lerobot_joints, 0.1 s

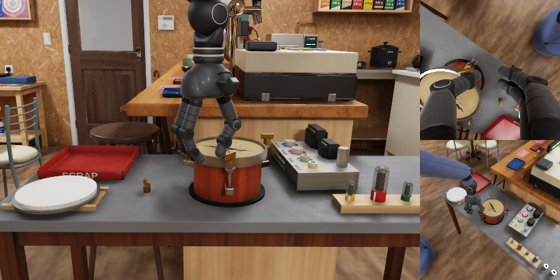R joints 28 130 -69 119 -44 15 3, 234 -822 152, 1 -1 -100, 0 100 -1, 35, tips 0 -31 178, 15 26 178, -15 27 178. Torso joints 661. Base. Camera -358 -455 369, 82 -51 -27, -53 -85 1
{"j1.pos": 27.7, "j2.pos": 130.4, "j3.pos": -68.9, "j4.pos": 119.1, "j5.pos": -44.4, "j6.pos": 15.3, "j7.pos": 3.2, "grip.pos": 23, "thumb_x.pos": 0.0, "thumb_y.pos": -31.1, "thumb_z.pos": 177.7, "index_x.pos": 15.2, "index_y.pos": 26.4, "index_z.pos": 177.8, "middle_x.pos": -15.2, "middle_y.pos": 26.7, "middle_z.pos": 177.9, "t1.pos": 660.5, "forward.pos": 0.0, "left.pos": 0.0, "turn_left.pos": 0.0}

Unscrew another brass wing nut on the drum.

{"j1.pos": 28.5, "j2.pos": 131.7, "j3.pos": -71.9, "j4.pos": 118.6, "j5.pos": -43.0, "j6.pos": 16.1, "j7.pos": 1.1, "grip.pos": 21, "thumb_x.pos": 0.0, "thumb_y.pos": -27.8, "thumb_z.pos": 176.8, "index_x.pos": 15.2, "index_y.pos": 26.4, "index_z.pos": 177.7, "middle_x.pos": -15.2, "middle_y.pos": 26.4, "middle_z.pos": 177.8, "t1.pos": 660.4, "forward.pos": 0.0, "left.pos": 0.0, "turn_left.pos": 0.0}
